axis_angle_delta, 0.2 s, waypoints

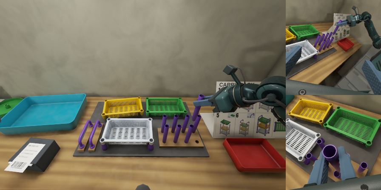R 483 -220 1050, 58 49 -65, 65 -76 1, 19. L 236 273 1182, 50 -83 -25, -81 -55 22, 110. Base. Head 0 36. Camera 117 0 1352, 81 0 -59, 0 -100 0

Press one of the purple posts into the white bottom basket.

right position: 1.3 4.8 0.5; rotation: 0.45 0.00 0.89 1.1; gripper: 1.0
left position: 0.0 0.0 0.0
base: 0.0 0.0 0.0
head: 0.1 0.0
